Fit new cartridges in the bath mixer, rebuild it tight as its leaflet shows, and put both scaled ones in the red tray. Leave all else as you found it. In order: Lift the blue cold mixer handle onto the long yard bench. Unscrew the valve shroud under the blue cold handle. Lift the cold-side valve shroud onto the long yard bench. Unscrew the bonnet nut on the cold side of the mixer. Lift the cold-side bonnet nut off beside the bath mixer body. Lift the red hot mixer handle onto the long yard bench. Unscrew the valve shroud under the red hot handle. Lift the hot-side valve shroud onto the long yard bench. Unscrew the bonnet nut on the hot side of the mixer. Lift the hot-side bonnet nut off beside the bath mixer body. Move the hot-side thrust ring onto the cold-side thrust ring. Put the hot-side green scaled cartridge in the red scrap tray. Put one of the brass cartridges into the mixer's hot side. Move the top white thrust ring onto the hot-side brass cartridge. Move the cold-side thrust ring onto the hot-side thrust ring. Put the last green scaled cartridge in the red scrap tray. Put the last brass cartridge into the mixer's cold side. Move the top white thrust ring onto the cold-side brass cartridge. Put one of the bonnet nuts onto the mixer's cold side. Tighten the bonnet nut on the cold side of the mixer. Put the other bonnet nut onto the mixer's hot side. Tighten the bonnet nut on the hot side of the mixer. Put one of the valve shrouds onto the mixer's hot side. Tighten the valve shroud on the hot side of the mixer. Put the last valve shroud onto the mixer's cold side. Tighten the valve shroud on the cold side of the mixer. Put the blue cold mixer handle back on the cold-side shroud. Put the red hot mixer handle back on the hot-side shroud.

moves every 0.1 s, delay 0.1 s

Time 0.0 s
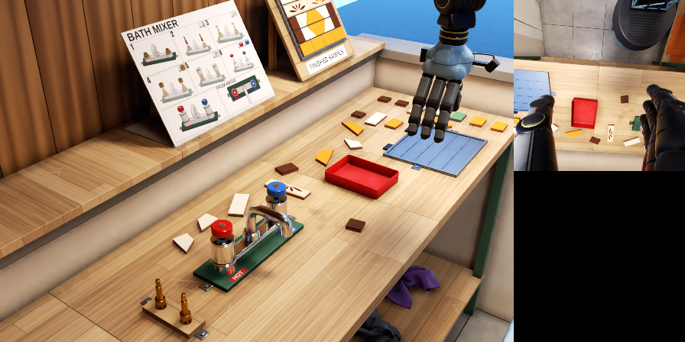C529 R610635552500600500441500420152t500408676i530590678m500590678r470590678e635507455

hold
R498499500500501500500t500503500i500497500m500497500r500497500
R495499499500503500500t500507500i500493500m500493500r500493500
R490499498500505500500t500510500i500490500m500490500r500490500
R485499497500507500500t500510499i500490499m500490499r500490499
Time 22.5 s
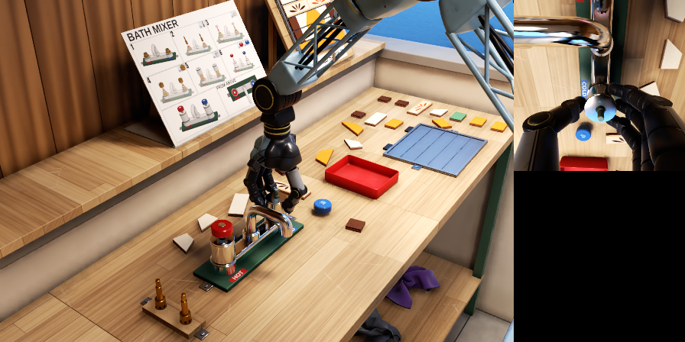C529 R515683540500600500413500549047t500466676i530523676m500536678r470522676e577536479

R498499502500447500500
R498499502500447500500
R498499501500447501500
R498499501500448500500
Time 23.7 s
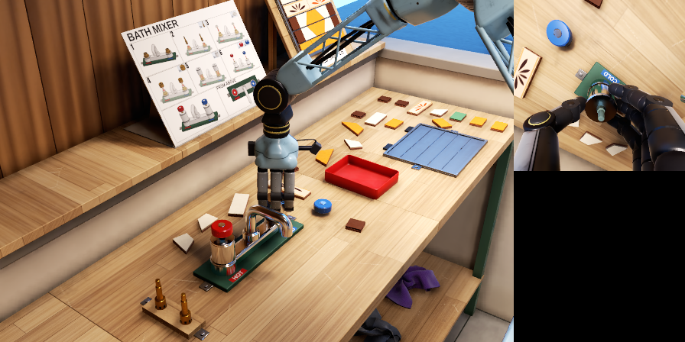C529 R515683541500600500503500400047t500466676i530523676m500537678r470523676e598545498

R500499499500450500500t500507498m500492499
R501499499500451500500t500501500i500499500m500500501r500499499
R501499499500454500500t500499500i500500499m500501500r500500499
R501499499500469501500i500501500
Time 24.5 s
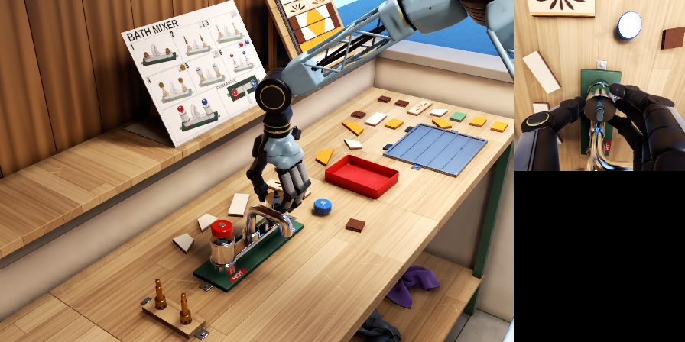C529 R515682541500600500580500440052t500463676i530525676m500539679r470525676e607552506

Ri500513502m500505500r500514502
Rt500496500i500510501m500502500
R500500500500502500500t500499500m500499500
R500500500500517500500m500498499r500502500e496497497
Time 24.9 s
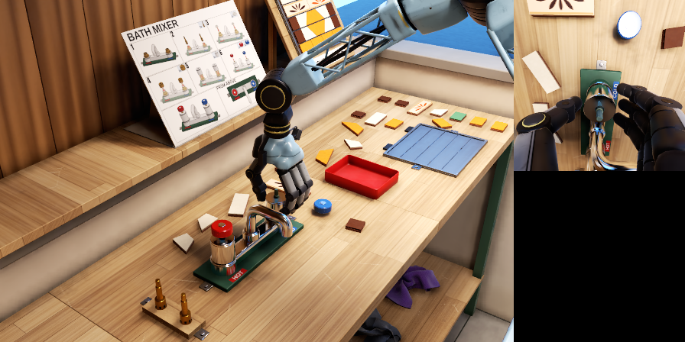C529 R515683540500600500579500439064t500457676i530539678m500544679r470539678e607552506

R500500500500535500500m500497499
R500499500500545500500m500497500r500501500
R500499500500548500500
R500500500500549500500i500501500
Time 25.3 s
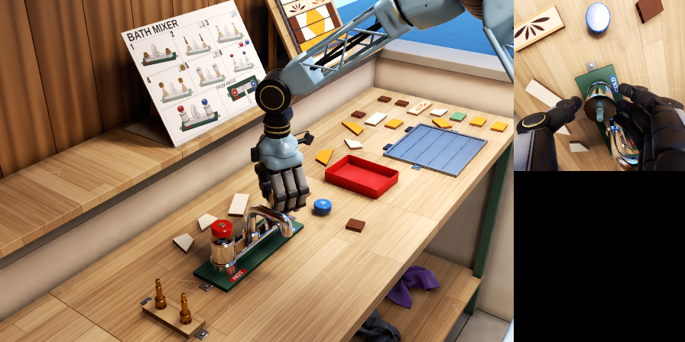C529 R515683540500600500532500405060t500457676i530540678m500541678r470540678e602547501

R499500500500549500500
R500499500500549500500
R500499500500549500500
R501500499500549500500e485492487
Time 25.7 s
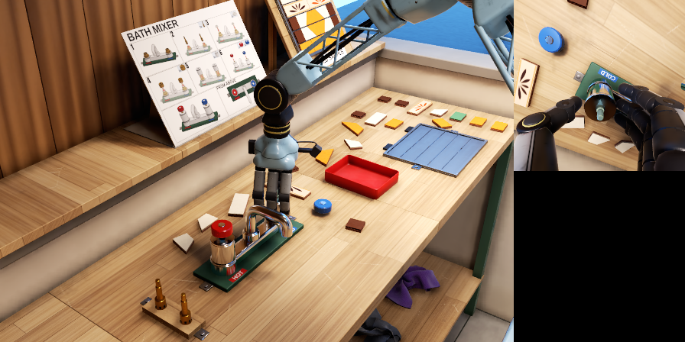C529 R515682541500600500471500404060t500457676i530540678m500541678r470540678e596543496

R500500500500549500500
R500500500499550500500
R500499500499551500500
R500499500500551500500
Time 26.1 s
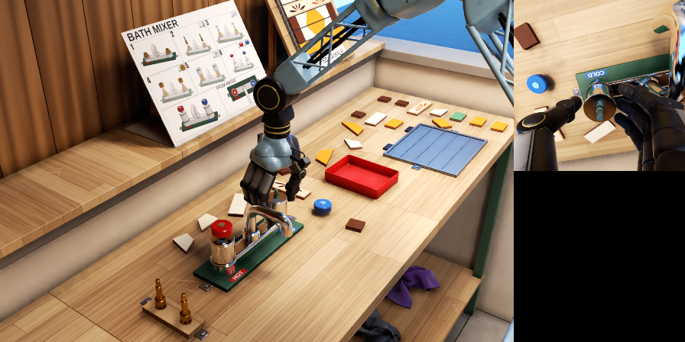C529 R515683540500600500414500448060t500457676i530541678m500541678r470540678e590540490

R500499500500551500500
R500500499500551500500
R500500500500551499500
R500500500500551499500
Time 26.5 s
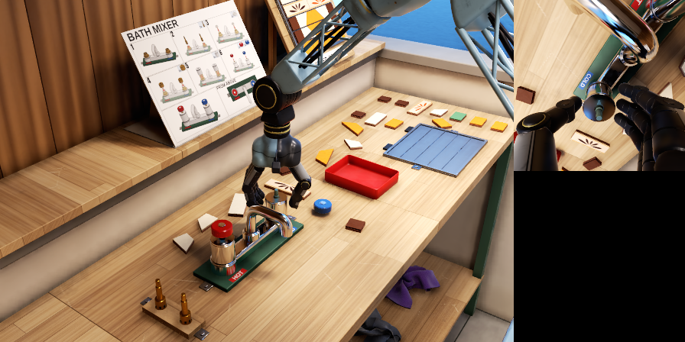C529 R515683540500600500402500520060t500457676i530541678m500541678r470540678e582537483

R500500500500551500500
R500500500500551500500
R500500500500551500500
R500500500500551500500
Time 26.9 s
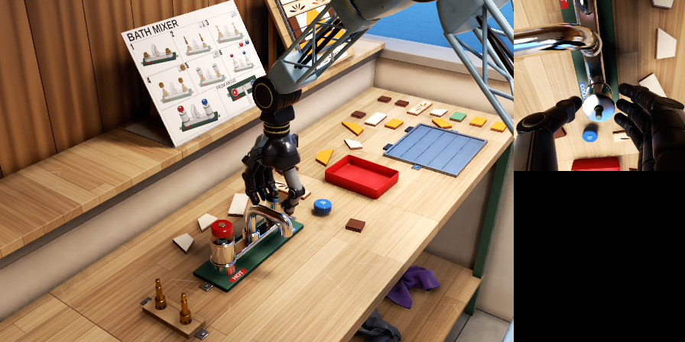C529 R515682541500600500442500581060t500457676i530541678m500541678r470540678e574536477

R500500499500551500500
R501500499500551500500
R500500499500551500500
R500500500500551500500
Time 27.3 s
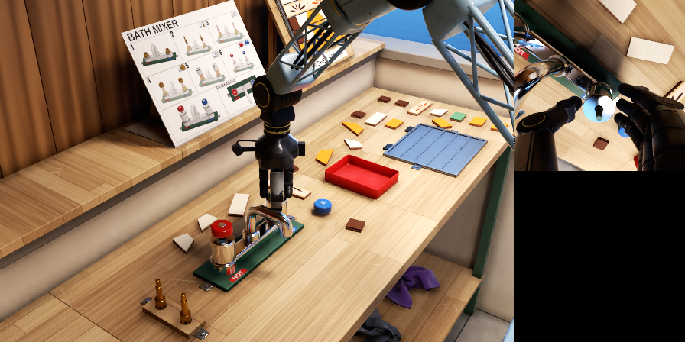C529 R515682540500600500512500599060t500457676i530541678m500541678r470540678e566536470

R500500500500551500500
R500500500500551500500
R500500500500551500500
R500500500500551499500
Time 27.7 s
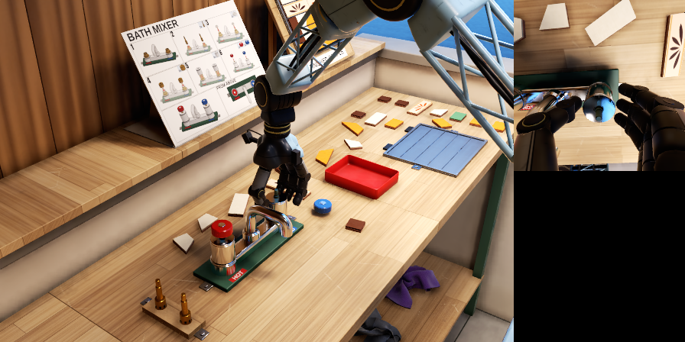C529 R515682540499600500582501557060t500457676i530541678m500541678r470540678e557538462

R500501500500551499500e483507486
R499501500500551500500
R500500500500551500500
R501499500500550500500
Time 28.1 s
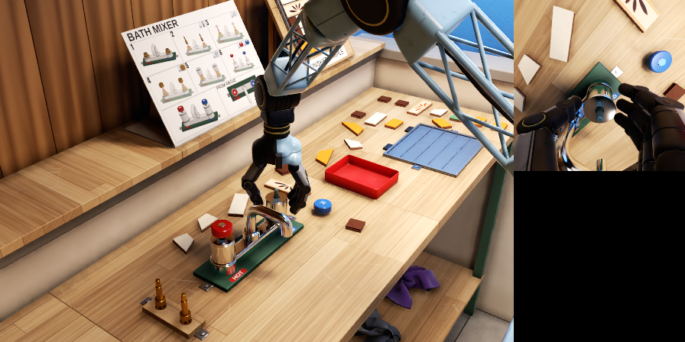C529 R515683541500600500600500495060t500457676i530541678m500541678r470540678e552540458

R500500500500549500500t500501500m500499500
R500501500500549500500t500504500i500496500m500495500r500496500
R500500500500549499500t500508500i500493500m500492500r500493500
R500500500500543499500t500510500i500490500m500490500r500490500
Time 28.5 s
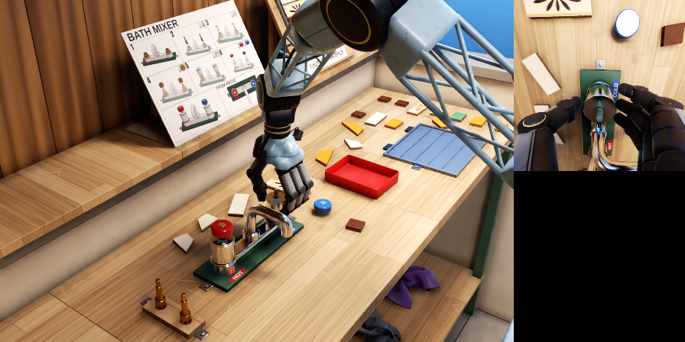C529 R515682540499600500572500430056t500459676i530539678m500538678r470538678e544544452

R500500500500525500500t500505500i500495500m500499500r500495500
Rt500500499i500496500r500495500
Rt500502499i500500501m500497499r500500501
Rt500511497i500496499m500492498r500496499
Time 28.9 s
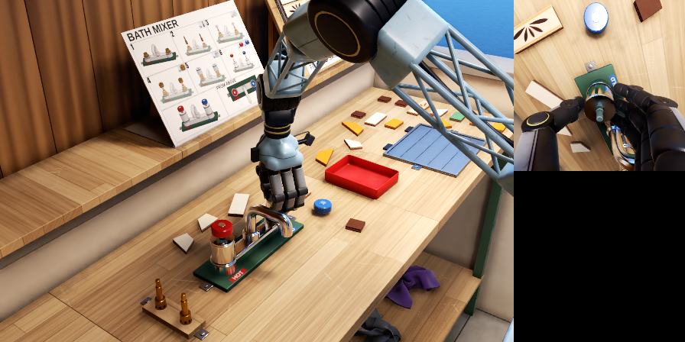C529 R515682540500600500547500412049t500463676i530532678m500536679r470531678e540547448

R500500500500494500500t500519495i500492498m500488498r500492498
R500500500500476500500t500524493i500490497m500486497r500490497
R500499499500459500500t500522494m500485497
R501499499500451500500i500495499m500483496r500495499
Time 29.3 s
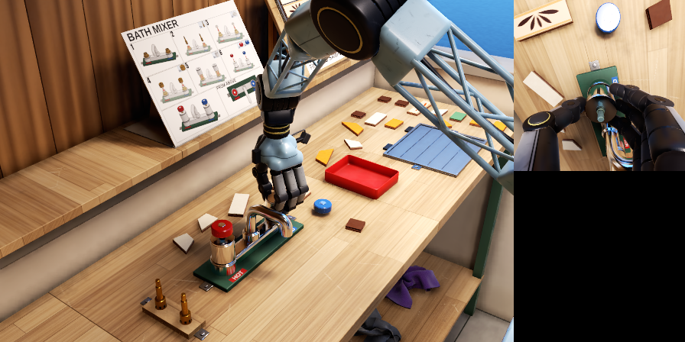C529 R514683541500600500565500424045t500467675i530524676m500536678r470523676e541546449

R502499499500450500500t500519494i500498500r500498500
R502499499500450500500t500517495r500499500
R502499499500449500500t500516496i500501501m500484497r500501500
R502499500500448501500t500514496i500502501
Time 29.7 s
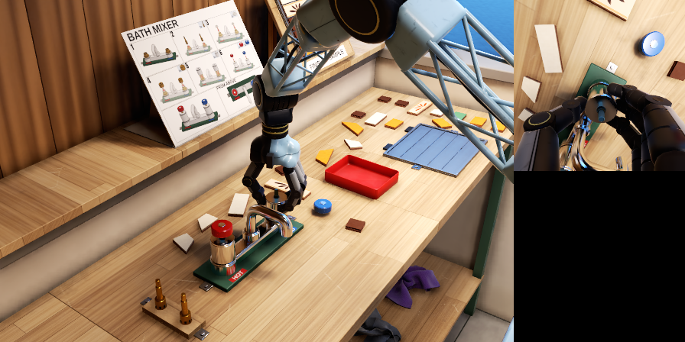C529 R514683540500600500599499485045t500468675i530521676m500536678r470522676e548542455

R502499500500448501500t500513496m500485497
R502499501500448500500t500513497i500502500r500501500
R502499501500448500500t500512497m500486497
R502499502500447501500
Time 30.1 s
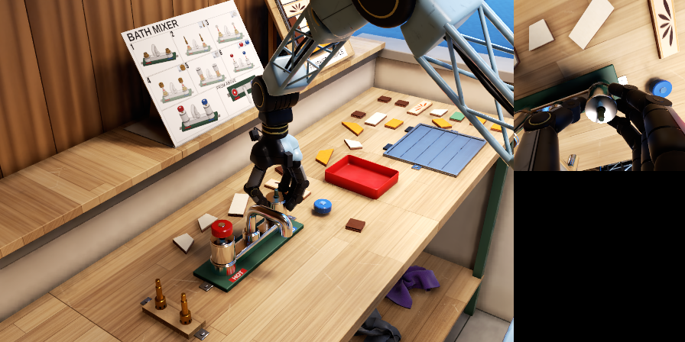C529 R514682540501600500583499556046t500467676i530523676m500536679r470523676e555539461

R502499502500447501500
R501499503500448501500
R501499503500448500500
R500499503500448500500
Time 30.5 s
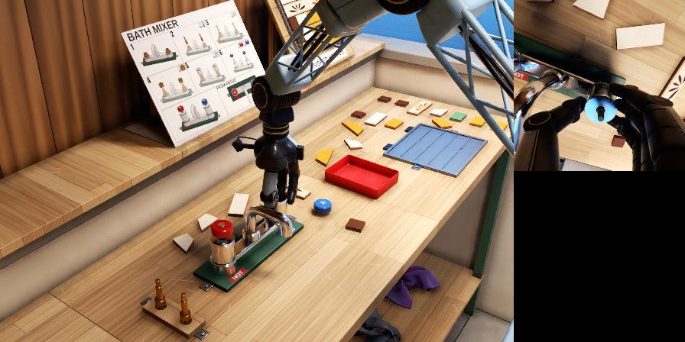C529 R515682540500600499523500597046t500467676i530524676m500536679r470523676e563537467

R500499503500448501500t500514496
R500499503500448501500
R499499504501448501500
R499499504501448500500
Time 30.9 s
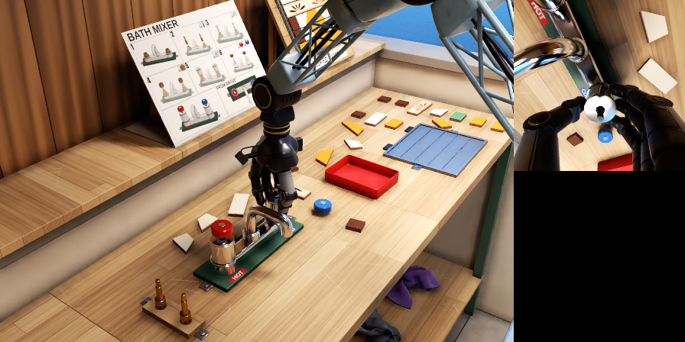C529 R515682540501600500451501587046t500466676i530524676m500535679r470523676e571536474

R499499503500448500500t500516496i500499500
R498499503500447500500r500499500
R498498503500447501500
R498498503500448501500e522505520
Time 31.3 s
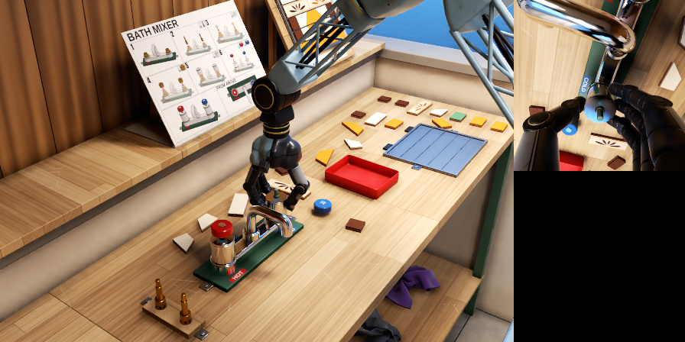C529 R515682540501600500405501530046t500466676i530523676m500535679r470523676e578537480

R498499503500448501500
R498498502500448501500t500515496
R497498502500448500500i500501500r500501500
R497499502500448500500t500514496
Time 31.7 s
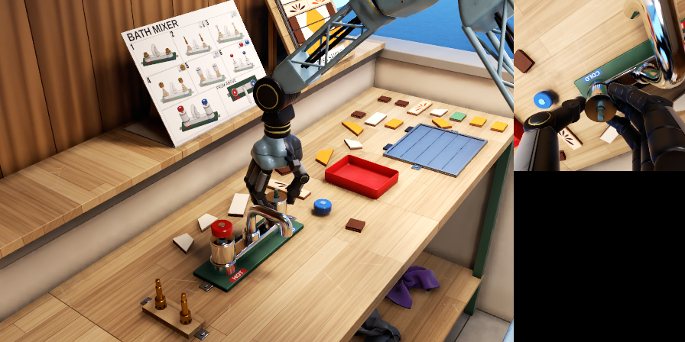C529 R515682540500600500409500457046t500467676i530523676m500536679r470522676e587539487

R497498501500449501500t500513496m500488497
R497498501500450501500
R497498501501450501500m500487497
R497498500501450500500m500486497
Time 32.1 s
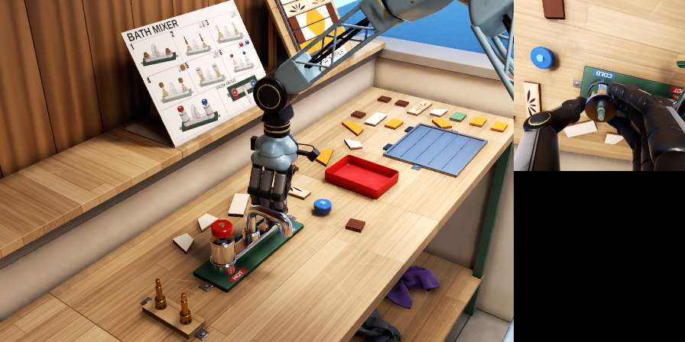C529 R515682541500600500460500408046t500467675i530524676m500537679r470523676e594542494

R498498500500450500500t500514496i500499500m500485497r500499500
R498498500500449500500
R498498500500450501500t500517495i500497499m500482496r500497499e519513516
R499498499500451501500t500519494i500496499m500480495r500495499
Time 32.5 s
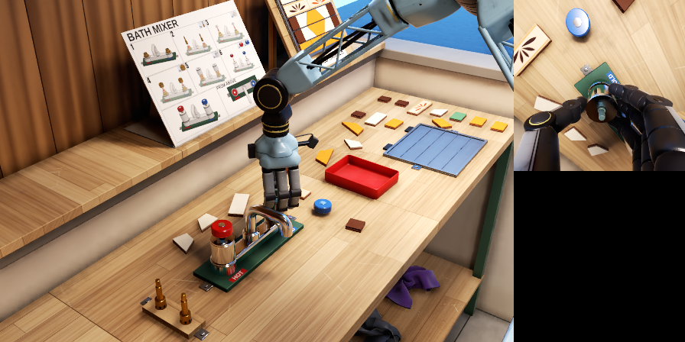C529 R514682541500600500531500405046t500468675i530523676m500538679r470523676e600546500

R500499500500452500500t500519494m500479495
R500498500501463500500m500478495
R500496500501481500500
R501488500t500517495m500479495r500497499
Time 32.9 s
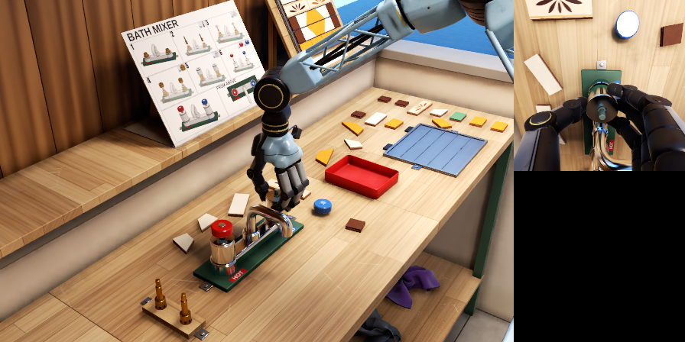C529 R514682541500600500579500439045t500469675i530521676m500538679r470521676e606551505

R501478500
R500470500t500516495i500499500r500498499
R500468499
R500469499e508489494
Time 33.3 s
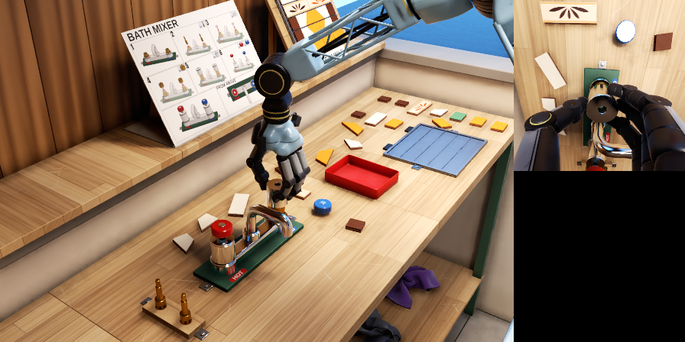C529 R514672541500600501580501440045t500469675i530522676m500538679r470522676e608548503

R500469500r500498500e508490494
R500476501e505492495
R500487500e502496497
R499497499499500500500
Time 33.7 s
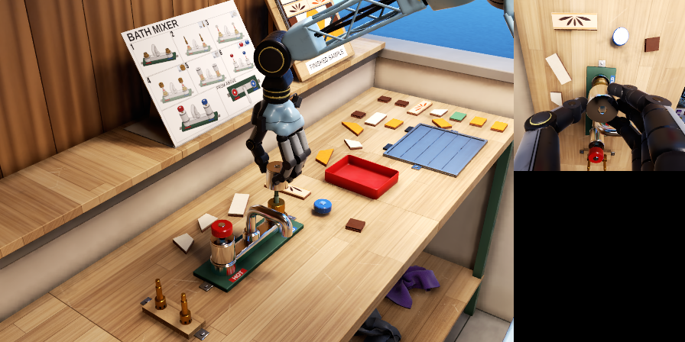C529 R514661541500600501580501440045t500469675i530522676m500538679r470522676e612543500

R500500500
hold
R504498497500507500500t500515496i500499500
R510497491500519500500
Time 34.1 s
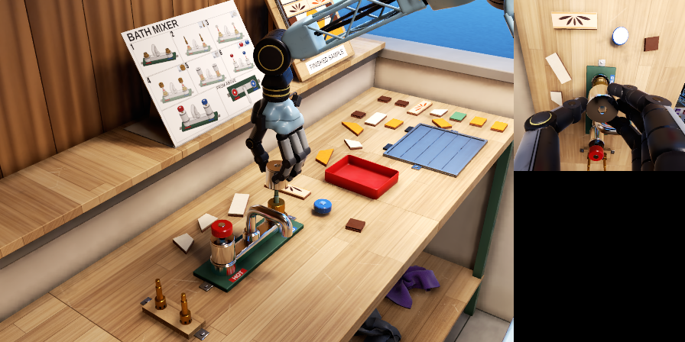C529 R515661541500600500578500437045t500469675i530522676m500538679r470522676e612542500

R517498485500532500500
R522501480500540500500
R524505478500545500500
R525508477500547500500t500514496m500480495
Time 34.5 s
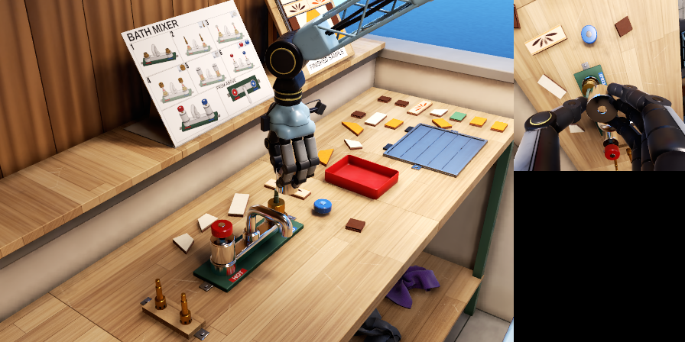C529 R522661534500600500542500409045t500469675i530522676m500538679r470522676e613535493

R526509476499547500500
R526510477499548500500
R526511478499548500500
R525512477500548500500
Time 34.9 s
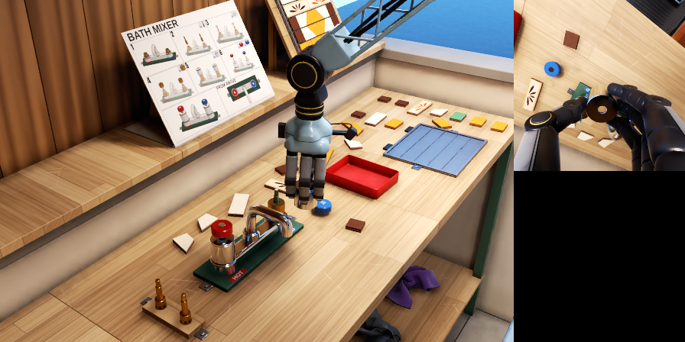C529 R532665525499600500474500403045t500469675i530522676m500538679r470522676e612524481

R525514477500549499500
R526515477499550499500
R525517478499550500500
R525517479499550500500
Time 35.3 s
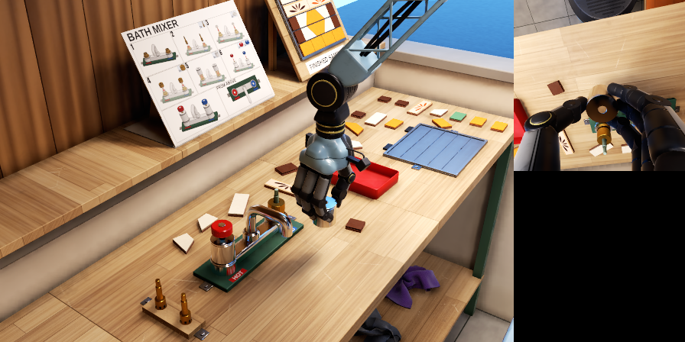C529 R543672515500600500417500444045t500469675i530522676m500538679r470522676e608518470

R523519479500550500500
R521522480500549500500
R520525482500550500500
R516529485499551500500
